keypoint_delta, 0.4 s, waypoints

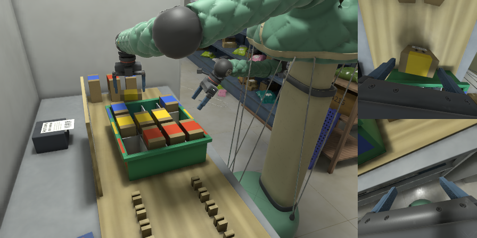R 100 560 1145, -56 82 -10, -17 0 98, 110. L -210 457 1049, 0 100 0, 98 0 20, 109. Base. Camera 597, 1 50 87, 100 -2 0

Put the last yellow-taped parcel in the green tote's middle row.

R500500500500500500500500500 L501522501500502496500500499 B500500500
